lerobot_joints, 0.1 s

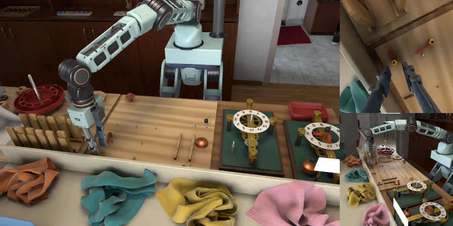R joints 6 68 -34 44 33 75 71, 677 -209 65, -1 1 -100, -98 18 1, 30. Torso joints 312. Base. Camera 1243 196 681, -77 -20 -61, -21 98 -6
{"j1.pos": 5.9, "j2.pos": 68.3, "j3.pos": -34.1, "j4.pos": 44.4, "j5.pos": 32.8, "j6.pos": 74.7, "j7.pos": 70.6, "grip.pos": 22, "t1.pos": 311.8, "forward.pos": 0.0, "left.pos": 0.0, "turn_left.pos": 0.0}

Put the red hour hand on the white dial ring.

{"j1.pos": 7.3, "j2.pos": 70.2, "j3.pos": -33.7, "j4.pos": 41.8, "j5.pos": 32.8, "j6.pos": 74.5, "j7.pos": 69.7, "grip.pos": 22, "t1.pos": 311.9, "forward.pos": 0.1, "left.pos": -0.1, "turn_left.pos": 0.0}
